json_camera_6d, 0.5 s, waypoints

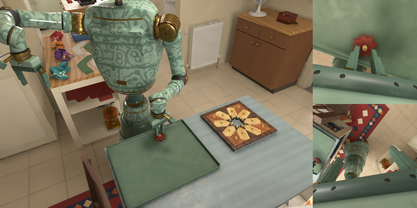R -515 -87 885, 4 78 63, -96 -13 23, 110. L 17 149 1110, 5 77 63, -81 41 -43, 26. Base. Camera 1670, -5 -77 -63
{"right": {"position": [-0.515, -0.087, 0.885], "rotation": [-0.260, 0.616, -0.744, -0.965, -0.132, 0.228], "gripper": 0.110}, "left": {"position": [0.017, 0.149, 1.110], "rotation": [0.586, 0.489, -0.646, -0.809, 0.406, -0.426], "gripper": 0.026}, "base": [0.000, 0.000, 0.000]}

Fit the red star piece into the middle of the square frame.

{"right": {"position": [-0.515, -0.087, 0.885], "rotation": [-0.259, 0.618, -0.742, -0.965, -0.131, 0.228], "gripper": 0.110}, "left": {"position": [0.018, 0.165, 1.124], "rotation": [0.585, 0.490, -0.646, -0.809, 0.406, -0.425], "gripper": 0.026}, "base": [0.000, 0.000, 0.000]}
